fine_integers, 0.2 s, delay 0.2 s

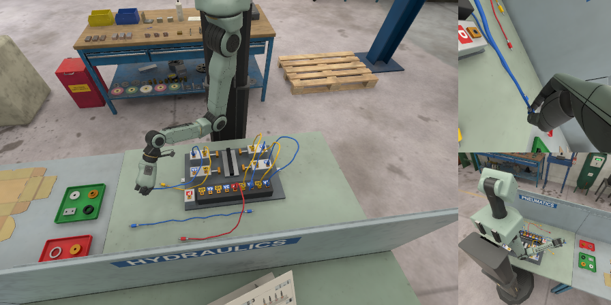R 503 -364 120, 13 -49 -86, 98 19 3, 0, tips 18 43 148, 21 70 150, 8 54 74, -14 52 67. Base. Camera 973 75 1033, -62 -4 -79, -5 100 -1
50307,-36389,12048,17143,20605,-4253,0,1815,4336,14821,2132,6967,15006,804,5423,7441,-1350,5156,6655,0,0,0

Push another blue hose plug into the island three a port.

49414,-28814,17263,19067,22869,-1554,0,2616,8146,13016,2889,3305,13150,801,5417,7482,-1347,5122,6720,2,0,0
